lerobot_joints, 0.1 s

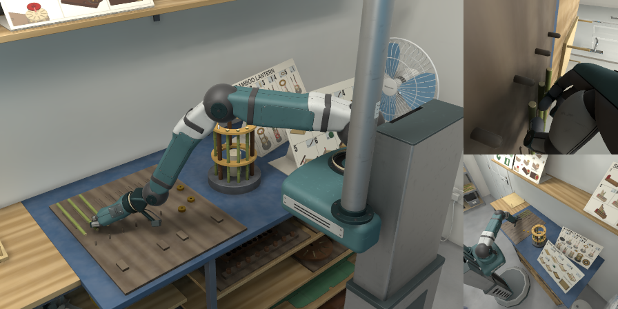R joints -38 77 74 -32 -66, 652 439 870, 80 -7 -60, 9 100 0, 5, tips 18 33 107, 18 62 108, 6 43 74. Torso joints 778. Base. Camera -541 906 1764, 67 -56 -48, -65 -76 -2
{"j1.pos": -38.5, "j2.pos": 77.3, "j3.pos": 73.6, "j4.pos": -32.3, "j5.pos": -65.5, "grip.pos": 5, "thumb_x.pos": 17.6, "thumb_y.pos": 32.7, "thumb_z.pos": 106.5, "index_x.pos": 17.9, "index_y.pos": 62.0, "index_z.pos": 108.4, "middle_x.pos": 6.2, "middle_y.pos": 43.5, "middle_z.pos": 74.3, "t1.pos": 777.8, "forward.pos": 0.0, "left.pos": 0.0, "turn_left.pos": 0.0}

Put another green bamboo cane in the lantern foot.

{"j1.pos": -38.5, "j2.pos": 78.0, "j3.pos": 73.0, "j4.pos": -32.4, "j5.pos": -65.5, "grip.pos": 5, "thumb_x.pos": 17.5, "thumb_y.pos": 33.0, "thumb_z.pos": 106.4, "index_x.pos": 17.9, "index_y.pos": 61.8, "index_z.pos": 108.3, "middle_x.pos": 6.6, "middle_y.pos": 43.9, "middle_z.pos": 74.2, "t1.pos": 777.8, "forward.pos": 0.0, "left.pos": 0.0, "turn_left.pos": 0.0}
